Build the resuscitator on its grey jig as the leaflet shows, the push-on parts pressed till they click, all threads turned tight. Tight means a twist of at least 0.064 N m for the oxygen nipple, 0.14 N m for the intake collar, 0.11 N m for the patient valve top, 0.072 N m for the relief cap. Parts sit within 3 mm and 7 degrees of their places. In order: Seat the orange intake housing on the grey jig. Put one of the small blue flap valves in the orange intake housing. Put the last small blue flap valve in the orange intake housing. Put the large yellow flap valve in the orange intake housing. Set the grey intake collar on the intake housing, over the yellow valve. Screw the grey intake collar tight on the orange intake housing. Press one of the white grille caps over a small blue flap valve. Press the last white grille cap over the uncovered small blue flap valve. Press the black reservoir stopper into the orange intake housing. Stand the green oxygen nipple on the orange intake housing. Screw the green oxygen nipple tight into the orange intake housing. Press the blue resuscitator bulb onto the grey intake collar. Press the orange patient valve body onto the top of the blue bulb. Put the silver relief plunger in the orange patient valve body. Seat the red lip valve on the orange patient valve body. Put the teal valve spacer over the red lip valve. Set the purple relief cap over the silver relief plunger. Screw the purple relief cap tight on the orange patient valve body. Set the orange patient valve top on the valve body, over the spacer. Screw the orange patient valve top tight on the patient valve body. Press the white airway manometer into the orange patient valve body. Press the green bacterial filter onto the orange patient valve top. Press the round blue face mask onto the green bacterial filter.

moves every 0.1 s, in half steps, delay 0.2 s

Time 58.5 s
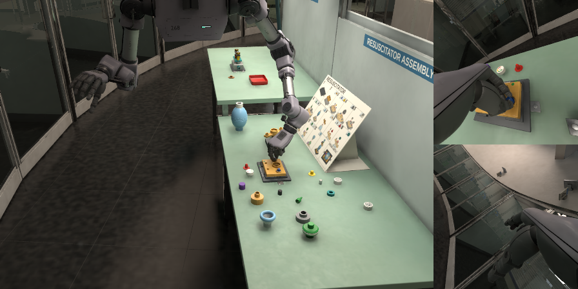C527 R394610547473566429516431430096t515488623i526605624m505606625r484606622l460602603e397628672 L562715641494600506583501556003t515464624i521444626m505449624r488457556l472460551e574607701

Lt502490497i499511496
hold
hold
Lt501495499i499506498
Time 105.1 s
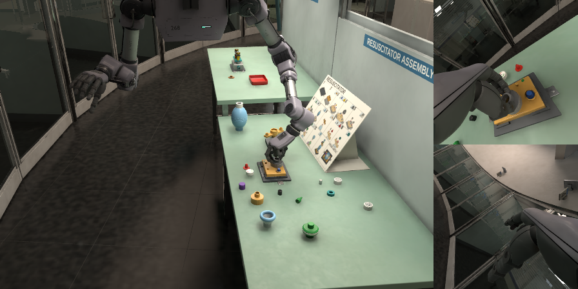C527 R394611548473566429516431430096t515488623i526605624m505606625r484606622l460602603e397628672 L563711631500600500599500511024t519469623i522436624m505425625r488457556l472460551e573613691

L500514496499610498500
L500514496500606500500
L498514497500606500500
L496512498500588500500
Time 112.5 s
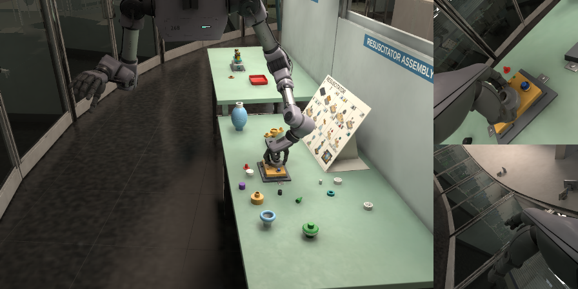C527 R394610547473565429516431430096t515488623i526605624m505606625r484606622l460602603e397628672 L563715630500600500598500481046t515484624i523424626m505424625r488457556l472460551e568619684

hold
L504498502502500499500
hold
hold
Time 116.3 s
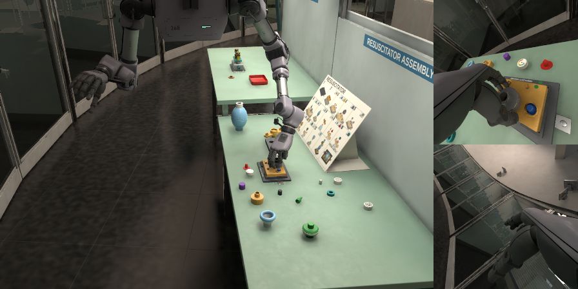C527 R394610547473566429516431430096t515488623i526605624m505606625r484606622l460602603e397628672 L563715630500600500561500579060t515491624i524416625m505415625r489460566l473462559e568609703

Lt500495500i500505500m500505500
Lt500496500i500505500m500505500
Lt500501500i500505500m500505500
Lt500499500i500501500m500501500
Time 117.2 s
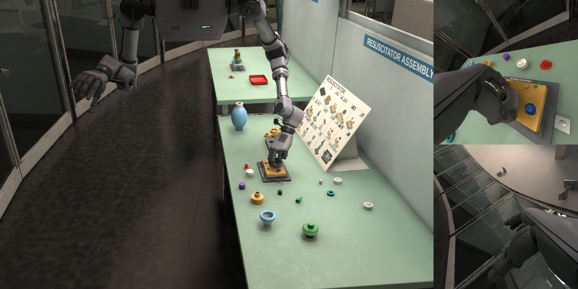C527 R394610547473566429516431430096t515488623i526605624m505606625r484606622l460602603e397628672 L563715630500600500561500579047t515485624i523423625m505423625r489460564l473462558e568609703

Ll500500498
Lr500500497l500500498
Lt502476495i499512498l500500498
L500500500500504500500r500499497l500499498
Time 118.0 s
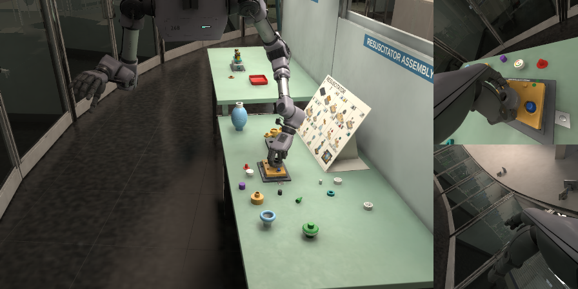C527 R394610547473566429516431430096t515488623i526605624m505606625r484606622l460602603e397628672 L563715630500600500571500571046t515484624i523423625m505423625r488459558l473462553e569610702

hold
hold
L500500500501528502500
L500500500500550500500
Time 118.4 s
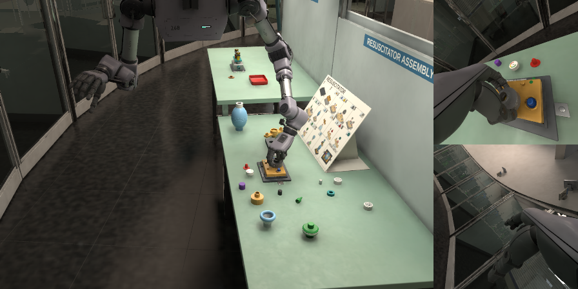C527 R394610547473566429516431430096t515488623i526605624m505606625r484606622l460602603e397628672 L563715630500600500578500563046t515484624i523423625m505423625r488458556l472461551e571610699

L500498500500536500500
hold
L500500500
hold
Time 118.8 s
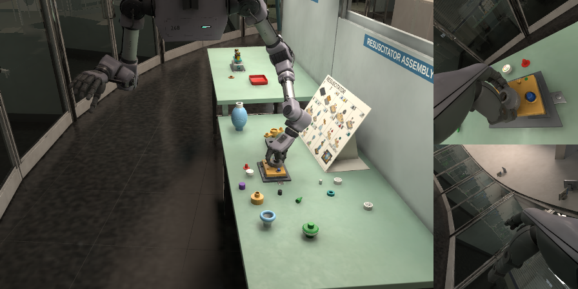C527 R394610547473566429516431430096t515488623i526605624m505606625r484606622l460602603e397628672 L563715630500600500591500541046t515484624i523423625m505423625r488458556l472461551e572612695

L500498500500504500500
L500500500500526500500
L500500500500546500500
L500498500500534500500
L500500500501514502500
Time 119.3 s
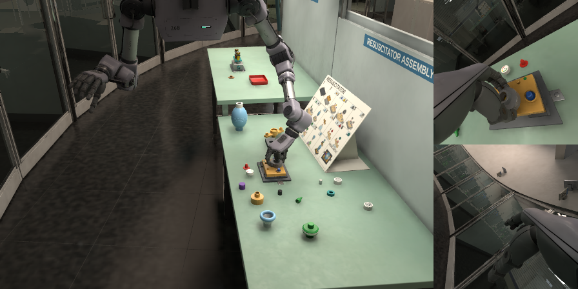C527 R394610547473566429516431430096t515488623i526605624m505606625r484606622l460602603e397628672 L563715630500600500594500533046t515484624i523423625m505423625r488458556l472461551e572613693

hold
L500498500500500500500
hold
hold
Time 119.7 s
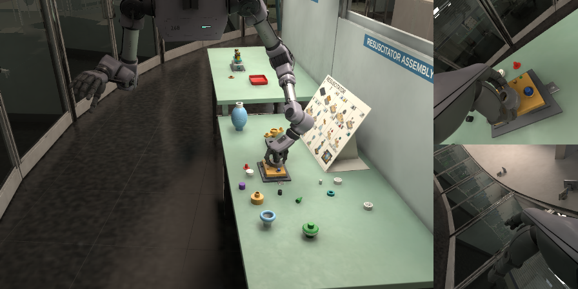C527 R394610547473565429516431430096t515488623i526605624m505606625r484606622l460602603e397628672 L563715630500600500598500518046t515484624i523423625m505423625r488458556l472461551e572615690

L500500500500528500500
L501500502500550500500
L500498500500536500500
hold
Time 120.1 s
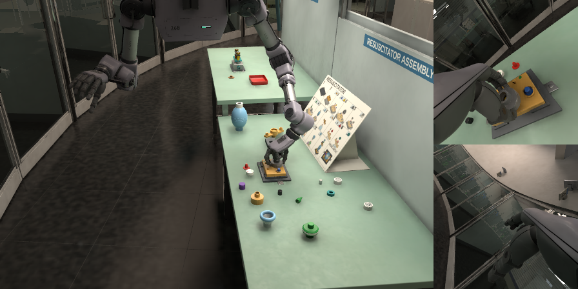C527 R394610548473566429516431430096t515488623i526605624m505606625r484606622l460602603e397628672 L563715630500600500599500510046t515484624i523423625m505423625r488458556l472461551e571616689

hold
hold
L501500502500528500500
L503500501500550500500
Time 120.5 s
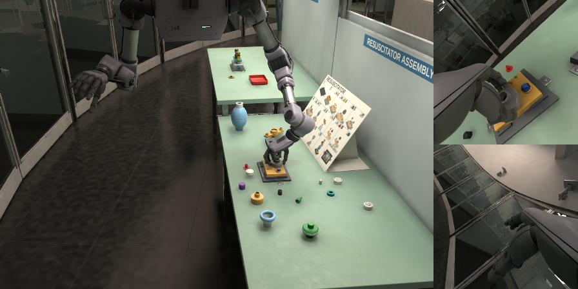C527 R394610547473566429516431430096t515488623i526605624m505606625r484606622l460602603e397628672 L563715630500600500600500494046t515484624i523423625m505423625r488458556l472461551e569618686

L502498499503536501500
hold
L501498502500502500500
L501498502
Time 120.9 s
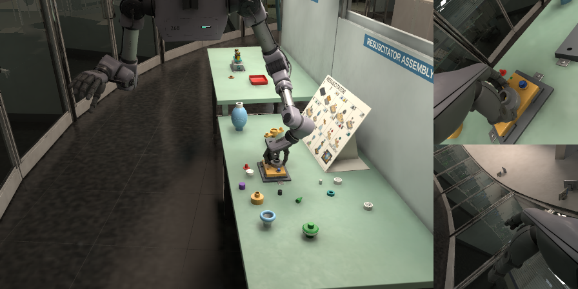C527 R394610547473565429516431430096t515488623i526605624m505606625r484606622l460602603e397628672 L563715630500600500596500471046t515484624i523423625m505423625r488458556l472461551e566621682

L501500502500504500500
L501500502500526500500
L501498502500546500500
L500498500502536499500
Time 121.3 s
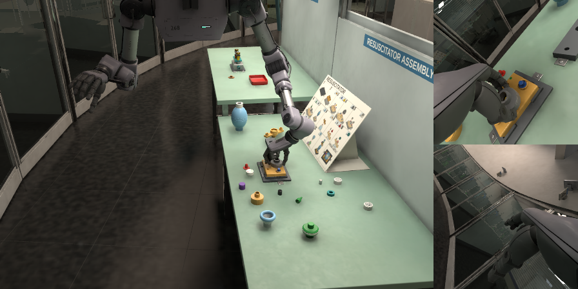C527 R394610547473565429516431430096t515488623i526605624m505606625r484606622l460602603e397628672 L563715630500600500595500469046t515484624i523423625m505423625r488458556l472461551e566621681

hold
hold
L503498501500526500500
L503498501500550500500
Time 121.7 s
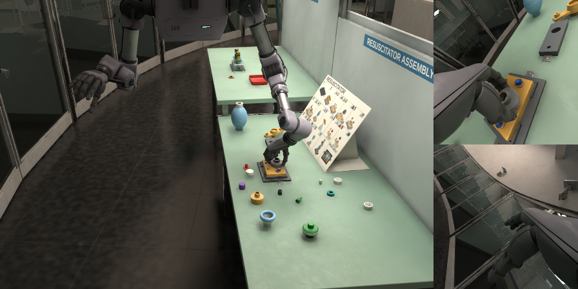C527 R394610547473565429516431430096t515488623i526605624m505606625r484606622l460602603e397628672 L563715630500600500585500448046t515484624i523423625m505423625r488458556l472461551e562624678

L501498502500536500500
hold
L501498502500502500500
hold
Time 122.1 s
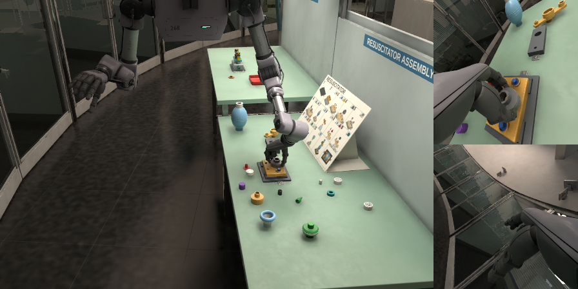C527 R394610547473565429516431430096t515488623i526605624m505606625r484606622l460602603e397628672 L563715630500600500571500430046t515484624i523423625m505423625r488458556l472461551e557627675

hold
Lt503482497i499509499m500509498r500499500l500499500
Lt501494500i500503500m500503500r500499500
L501498502502498499500t500501500i500499500m500499500r500501500l500501500
Lr500501500l500501500
L503500501500498500500i500499500m500499500
L502500499500494500500t501500500i500499500m500499500
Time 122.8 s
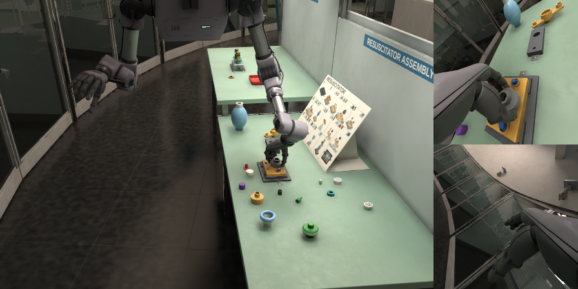C527 R394610547473565429516431430096t515488623i526605624m505606625r484606622l460602603e397628672 L563715630500600500571500429048t515486625i523423626m505422626r488457556l472460551e557627675

L500500500500486500500t500502500i500497500m500497500
L500500500498474501500t500506500i501494500m500493500r500501503l500501502
L500500500498442501500t500505500m500495500r500501505l500501505
L500500500500412500500t500503500r500501507
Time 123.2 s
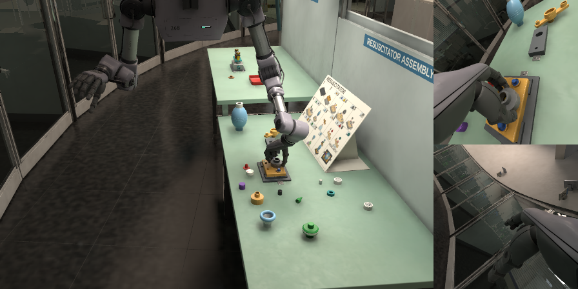C527 R394610547473565429516431430096t515488623i526605624m505606625r484606622l460602603e397628672 L564715630500600500575500433051t515487624i523421625m505420626r488458556l473461551e558626675

L500500500500400500500r500501506l500501505
L497500499498396501500r500501505l500500504
L496498500498394501500l500500503
L498498501498396501500
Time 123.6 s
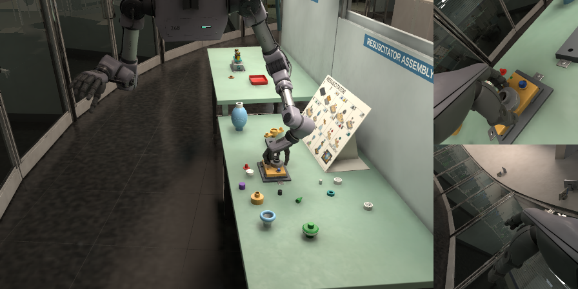C527 R394610547473566429516431430096t515488623i526605624m505606625r484606622l460602603e397628672 L564715630501600501599499484061t515491624i524416625m505415626r489460563l473462556e568620684

L500500500498392501500
L500500500497402499500
L497500499497438499500
hold
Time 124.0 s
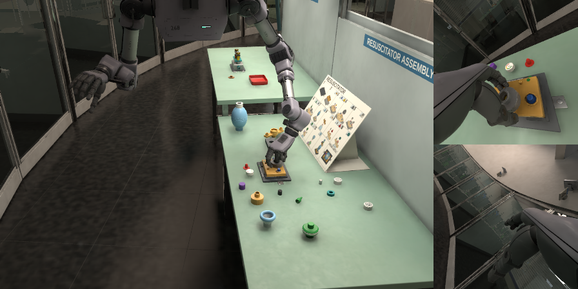C527 R394610547473566429516431430096t515488623i526605624m505606625r484606622l460602603e397628672 L564715630500600501580499560061t515491624i524416625m505415626r489460566l473462559e572611698

L501500497497496499500
hold
hold
Lt500498500i500501500m500502500
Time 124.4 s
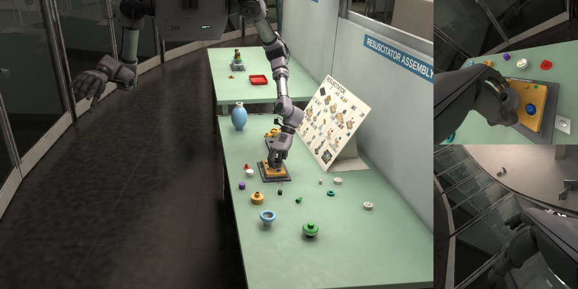C527 R394610547473566429516431430096t515488623i526605624m505606625r484606622l460602603e397628672 L563715630500600500561500579061t515491624i524416625m505415626r489460566l473462559e568609703

Lt500495500i500505500m500506500
L498498501
Lt500495500i500505500m500506500
Lt500496500i500505500m500506500
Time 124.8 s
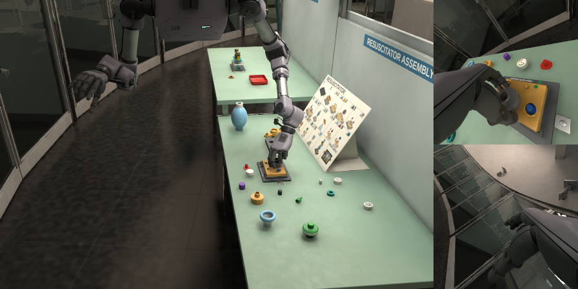C527 R394610547473566429516431430096t515488623i526605624m505606625r484606622l460602603e397628672 L563715630500600500561500579055t515489624i524418625m505419626r489460566l473462559e568609703

Lt500501500i500505500m500501499
Lt501500500i500501500m500502499
Lt501490499i500503499m500505498r500499499l500500499
Lt502481497i500507499m500509498r500500497l500500497
Lt502476495i499511498m500512497
Lm500512497r500500497
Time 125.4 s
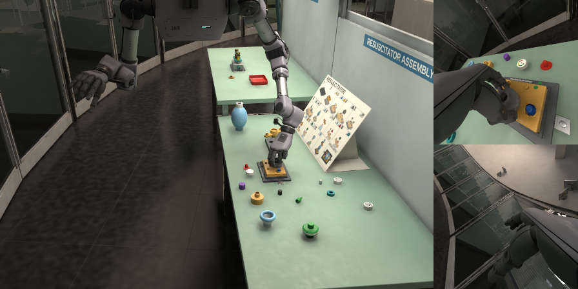C527 R394610547473566429516431430096t515488623i526605624m505606625r484606622l460602603e397628672 L563715630500600500561500579048t515486624i523422625m505422625r489460565l473462559e568609703

Lt502477496i499513498m500514497r500500497l500500498
Ll500500498
Lr500500497l500500498
L500500500t502476495l500499498
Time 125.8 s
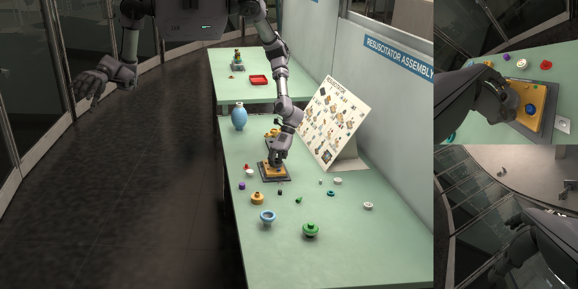C527 R394610547473566429516431430096t515488623i526605624m505606625r484606622l460602603e397628672 L563715630500600499561500579046t515484624i523423625m505423625r489460561l473462556e568609703

L500500500500504500500i499511498r500499497l500499498
L500500500500526500500
L501500502502546499500r500499498l500499498
L501500502500536500500
hold
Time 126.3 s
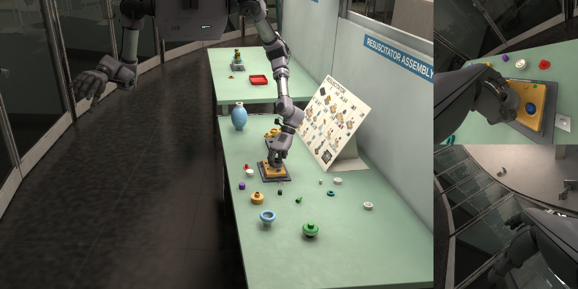C527 R394610547473566429516431430096t515488623i526605624m505606625r484606622l460602603e397628672 L563715630500600499567501574046t515485624i523424625m505424625r488459558l473461553e569609702

Lt501476495m500512497r500498499l500499499
hold
hold
hold
L501500502502500499500
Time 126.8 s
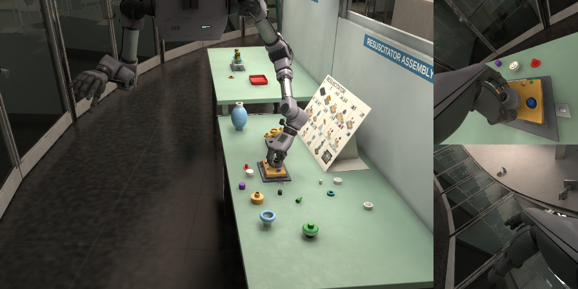C527 R394610547473566429516431430096t515488623i526605624m505606625r484606622l460602603e397628672 L563715630500600499578501562046t515485624i523424625m505424625r488457556l472460551e571610699

hold
hold
L501500502500528500500
L501500502500550500500
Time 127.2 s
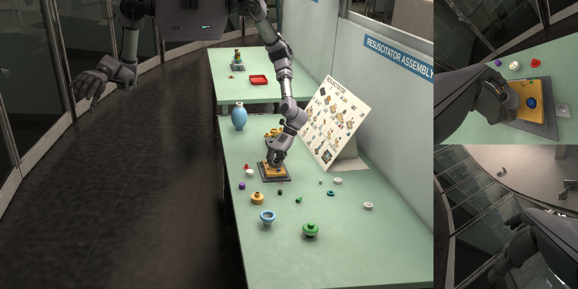C527 R394610547473565429516431430096t515488623i526605624m505606625r484606622l460602603e397628672 L563715630500600500578500563046t515485624i523424625m505423626r488457556l472460551e571610699

L501500502500536500500
L501500502502514499500
hold
hold
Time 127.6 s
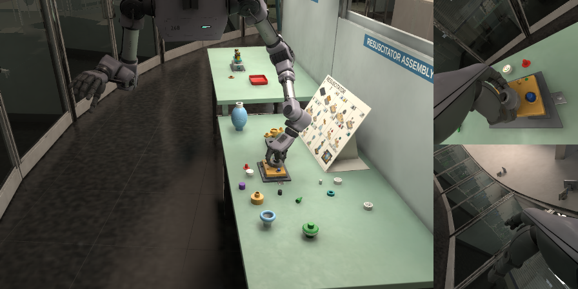C527 R394610547473565429516431430096t515488623i526605624m505606625r484606622l460602603e397628672 L563715630500600499591501542046t514484624i523424625m505423626r488457556l472460551e572612695

L501500502500526500500
L502500503500550500500
L501500502502536499500
L501500502502512499500
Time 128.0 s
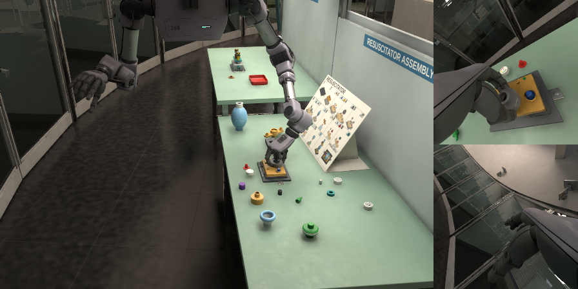C527 R394610547473565429516431430096t515488623i526605624m505606625r484606622l460602603e397628672 L563715630500600499596500529046t514484624i523424625m505423626r488457556l472460551e572613693

hold
hold
L501500502500526500500
L501500502500550500500
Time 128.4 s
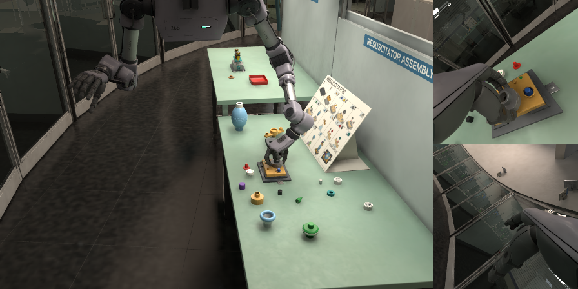C527 R394610547473565429516431430096t515488623i526605624m505606625r484606622l460602603e397628672 L563715630500600500598500518046t514484624i523424625m505423626r488457556l472460551e572615690

L503498501502536499500
L501498502502512499500
hold
hold
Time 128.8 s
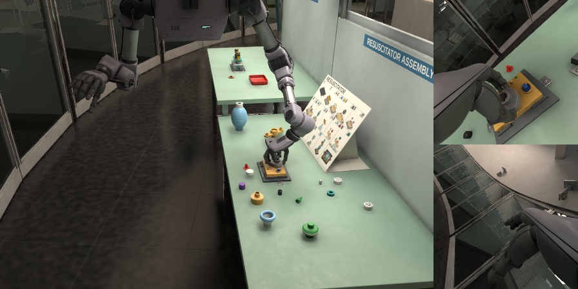C527 R394610547473565429516431430096t515488623i526605624m505606625r484606622l460602603e397628672 L563715630500600500600500495046t514484624i523424625m505423626r488457556l472460551e570618686

L501500502500528500500
L503500501500550500500
L503498501502536499500
hold
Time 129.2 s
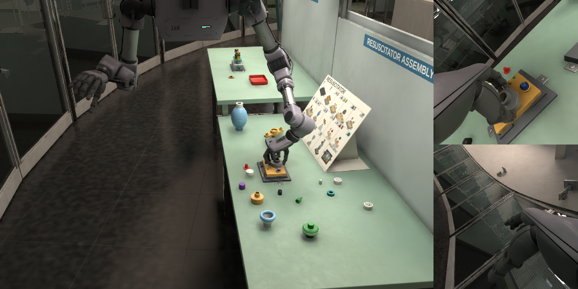C527 R394610547473565429516431430096t515488623i526605624m505606625r484606622l460602603e397628672 L563715630499600499598501480046t514484624i523424625m505423626r488457556l472460551e569619685

hold
L501500502499526498500
L502500503500550500500
L501498502502536499500
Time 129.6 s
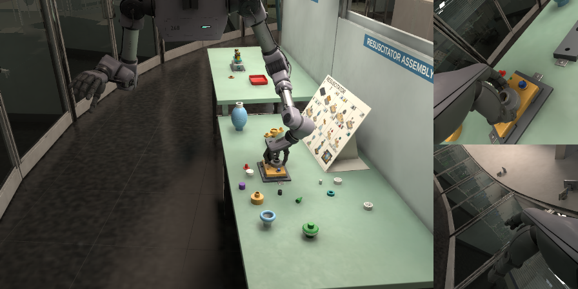C527 R394610547473565429516431430096t515488623i526605624m505606625r484606622l460602603e397628672 L563715630499600500595500468046t514484624i523424625m505423626r488457556l472460551e566621682

hold
L501498502500502500500
hold
hold
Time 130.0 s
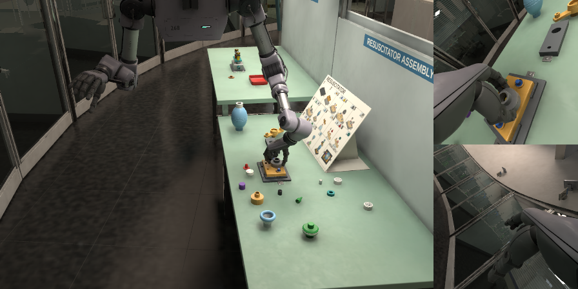C527 R394610547473565429516431430096t515488623i526605624m505606625r484606622l460602603e397628672 L563715630500600500585500448046t514485624i523424625m505423626r488457556l472460551e562624678

L503500501499526498500
L503500501499548498500t504476495
L501498502502536499500
L501498502502514499500
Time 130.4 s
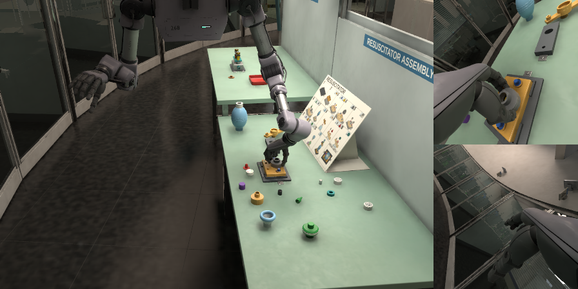C527 R394610547473565429516431430096t515488623i526605624m505606625r484606622l460602603e397628672 L563715630499600500578500437046t514484624i523424625m505423626r488457556l472460551e560625677

hold
hold
Lt502482497i499508499m500509498
L504498502499498498500t500494500i500503500m500503500
Lt500501500i500499500m500499500
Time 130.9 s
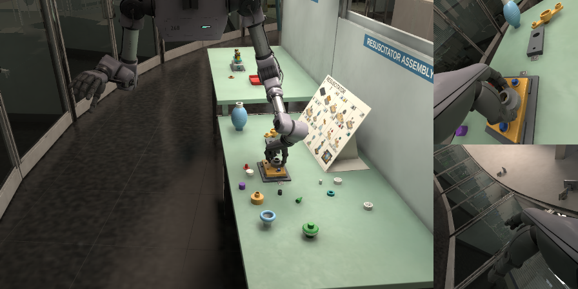C527 R394610547473565429516431430096t515488623i526605624m505606625r484606622l460602603e397628672 L563715630499600500570501428046t515485624i523424625m505424626r488457556l472460551e557627675

L504500502500496500500
L503500501t501500500i500499500m500499500
L500500500500494500500t501500500i500499500
L500500500500486500500t501502500i500497500m500498500
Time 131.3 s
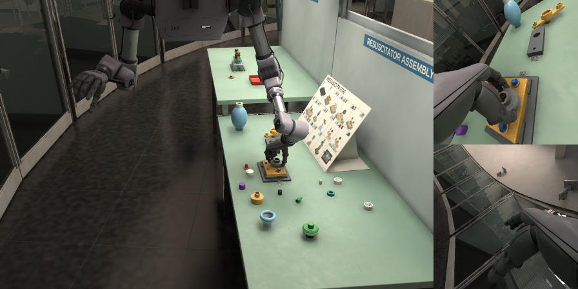C527 R394610547473565429516431430096t515488623i526605624m505606625r484606622l460602603e397628672 L564715630499600500571501430050t514487624i523422625m505421626r488457556l472460551e557627675

L500500500500474500500t501506500i501494500m500493499r500501503l500501502
L500500500499442498500t500505500r500502506l500501504
L498500501499412498500t500502500m500496499r500503507l500501504
L498498501498398501500r500502506l500501505
